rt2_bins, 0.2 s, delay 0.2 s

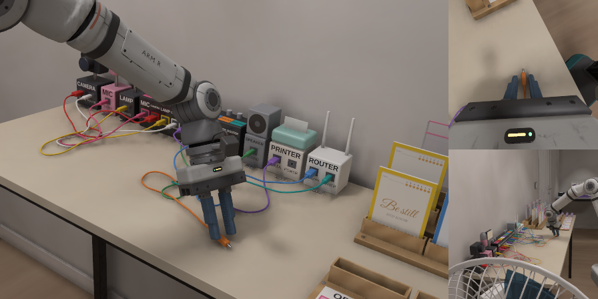R 349 -391 24, -29 -36 -88, -77 63 0, 22. Camera -368 -555 508, 89 21 -41, 27 -96 8

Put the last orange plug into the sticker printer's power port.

0 128 128 128 128 128 128 255
